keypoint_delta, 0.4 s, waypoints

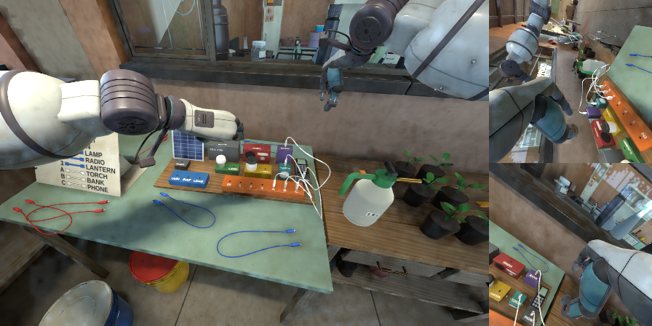R 267 233 577, 1 100 0, 14 -1 99, 39, tips 22 17 145, 22 99 147, 9 54 92. L -46 277 430, 15 68 71, -99 13 9, 12, tips 21 -35 153, 23 -81 155, 9 -54 93. Base. Camera 587, 0 66 76, 100 0 0

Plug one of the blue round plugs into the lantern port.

R504505505500500499500501499t500500500i500500500m500500500 L504503505495501499503500498t500501500i500500500m500500500 B500500500
